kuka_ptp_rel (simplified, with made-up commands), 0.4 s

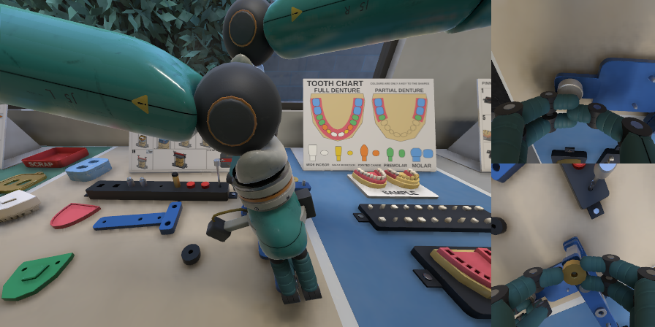R joints 88 29 -79 83 -95 82 -83, 467 -7 884, 1 0 -100, 90 -43 1, 16, tips 0 -18 128, 12 15 130, -12 15 130. L joints 80 30 -86 106 -108 58 94, 337 -74 824, -1 -35 -94, 100 -1 -1, 0, tips 0 2 127, 12 -2 128, -12 -2 130. Torso joints 486. Base. Head 0 28. Camera 199 0 1071, 88 0 -47, 0 -100 0

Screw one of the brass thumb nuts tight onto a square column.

R: PTP_REL {A1 -1.08, A2 0.15, A3 1.47, A4 0.31, A5 -1.10, A6 0.72, A7 48.48}
R: GRIP(0.9)
L: GRIP(0.4)
